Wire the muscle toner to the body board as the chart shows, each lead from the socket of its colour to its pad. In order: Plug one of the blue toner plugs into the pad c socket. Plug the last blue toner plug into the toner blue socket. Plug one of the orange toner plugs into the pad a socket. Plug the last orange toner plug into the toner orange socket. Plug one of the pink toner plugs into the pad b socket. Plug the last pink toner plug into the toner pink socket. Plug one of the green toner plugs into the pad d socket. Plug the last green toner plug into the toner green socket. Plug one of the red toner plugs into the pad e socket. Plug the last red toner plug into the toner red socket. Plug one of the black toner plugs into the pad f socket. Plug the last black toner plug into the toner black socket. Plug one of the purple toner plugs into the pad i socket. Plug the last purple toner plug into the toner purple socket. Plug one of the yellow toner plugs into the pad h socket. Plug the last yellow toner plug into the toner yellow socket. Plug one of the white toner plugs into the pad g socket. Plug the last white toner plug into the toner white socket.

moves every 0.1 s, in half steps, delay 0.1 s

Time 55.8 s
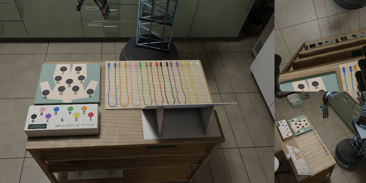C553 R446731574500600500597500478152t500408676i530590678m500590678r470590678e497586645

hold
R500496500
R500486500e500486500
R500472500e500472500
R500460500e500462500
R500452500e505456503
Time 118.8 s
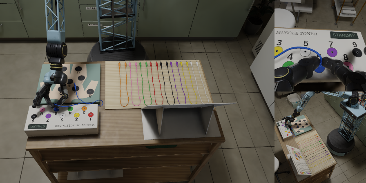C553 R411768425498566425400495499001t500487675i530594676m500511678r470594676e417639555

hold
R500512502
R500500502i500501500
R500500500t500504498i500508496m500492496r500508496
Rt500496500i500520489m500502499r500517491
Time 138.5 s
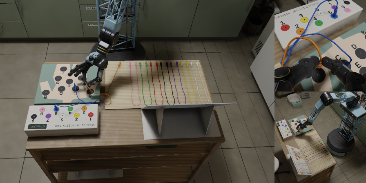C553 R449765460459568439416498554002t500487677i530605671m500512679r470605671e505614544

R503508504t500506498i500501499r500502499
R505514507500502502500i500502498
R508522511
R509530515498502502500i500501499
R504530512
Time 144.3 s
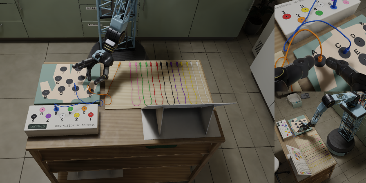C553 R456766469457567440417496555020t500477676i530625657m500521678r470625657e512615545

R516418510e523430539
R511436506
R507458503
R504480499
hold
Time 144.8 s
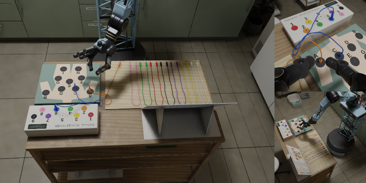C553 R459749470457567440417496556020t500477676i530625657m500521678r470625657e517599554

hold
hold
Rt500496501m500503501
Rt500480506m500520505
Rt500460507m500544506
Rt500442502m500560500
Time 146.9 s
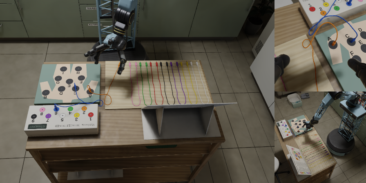C553 R481749479473581448409496541114t500427676i530625657m500564678r470625657e516587561

R583498537518486489500t500508499m500489500
R583498535516486489500t500508499m500489500
R583500535516486489500t500509500m500488497
R583498535515486490500t500509500m500488491
R583498535515486491500t500510500m500488487
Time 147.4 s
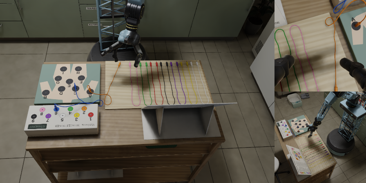C553 R501749488487590458404499529089t500437676i530625657m500549678r470625657e519582566

R585502537515488493500t500510500m500490485
R585506535515488495500t500509500m500490490
R580510533513488496500t500509496m500490495
R576514532513488496500t500510491m500490499
R576518532513488496500t500511486m500494499
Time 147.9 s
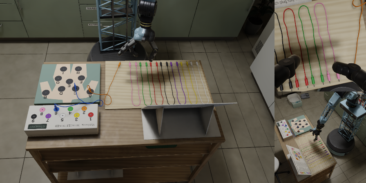C553 R527750499497595470401502516055t500451674i530625657m500530661r470625657e531581572

R576522532514490498500t500511485m500494500e534516507
R576524532514490498500t500511489e535520504
R576524530512490498500t500509494
R574526530512490498500t500507499m500498500
R574526530512490498500t500506501
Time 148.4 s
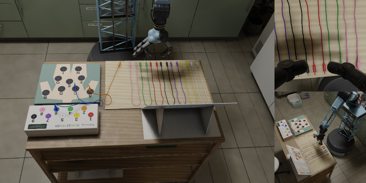C553 R548757508501598481400503507031t500468657i530625657m500522660r470625657e543587574

R574526530512490498500t500505501
R574526532512490500500t500502500m500499499
R576526532512492500500t500502499i500497502m500496498r500499501
R574526530510494500500t500501500i500499500m500500499r500500499
R570526529508494501500
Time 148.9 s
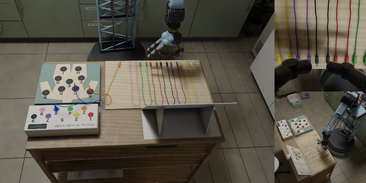C553 R567763516502600492400502499024t500473658i530624657m500521660r470625657e553594577

R563526528508494501500t500502499i500500501m500498499r500499501
R556526523506496501500t500502500i500502499m500501501r500503498
R548526521504498501500i500501500m500500501
R539526518504498501500t500502500m500502501
R531526513
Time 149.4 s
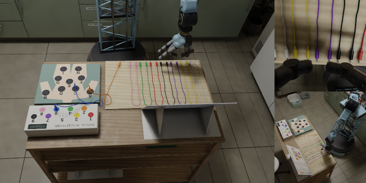C553 R585771523501600499400501495022t500475658i530625657m500520660r470623659e566604581

R522524509t500501500
R515524506500500500500
R511524504500500502500
R507524505
R507522505
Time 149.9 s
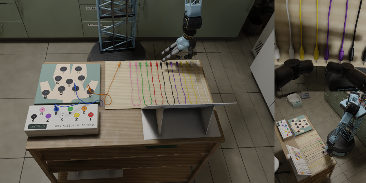C553 R590778525499600500400499495022t500476658i530625657m500521660r470623658e571611582

R507516503
R504514501
R502512502
R500508502
hold
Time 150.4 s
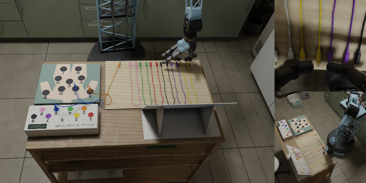C553 R591783526500600500400500495022t500476658i530625657m500521660r470623658e572614581

R500500500
hold
hold
R500508500
R500518502
R500528502
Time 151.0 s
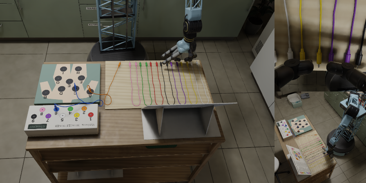C553 R591784526500600500400500495022t500476658i530625657m500521660r470623658e572615581

R503534504500498498500
R503530504
R500522502
R500516500
R498512500
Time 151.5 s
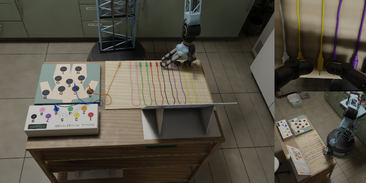C553 R592791526500600500400500494020t500476657i530625657m500520658r470623658e573621579

R498512500t500503500m500499502
Rt500504501m500498503
Rt500504501
Rt500503501m500499503
Rt500503501m500499503
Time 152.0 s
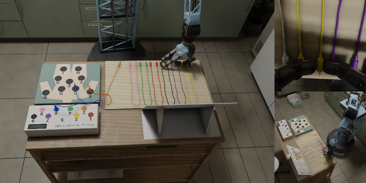C553 R592791526501600500400501494010t500481657i530625657m500514657r470623658e572621579

Rt500503501m500499503
Rt500504501m500499503
Rt500504501m500499503
Rt500501500m500504503
Ri500499501m500501501r500501499
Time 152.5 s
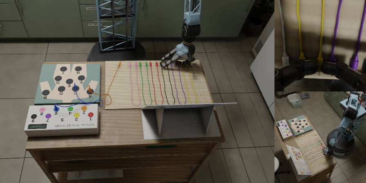C553 R592791526501600500400501494003t500484658i530625657m500511657r470623658e572621579

Rt500502498i500495504m500499500r500497503
Ri500492507r500493506
R498508500i500492507r500492507
R498504500i500492506r500492506
R498498500
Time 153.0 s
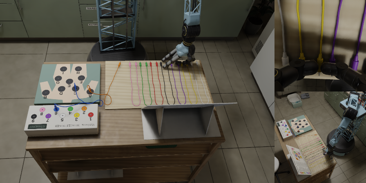C553 R592791526501600500400501494002t500485657i530617663m500511656r470616664e572621579

R500490500i500495504r500496503
R500482500i500494504m500498501r500494504
R500478502t500502500i500494504
R498482502i500497502m500498500r500497502
R500486500t500501501i500516487m500500502r500516487
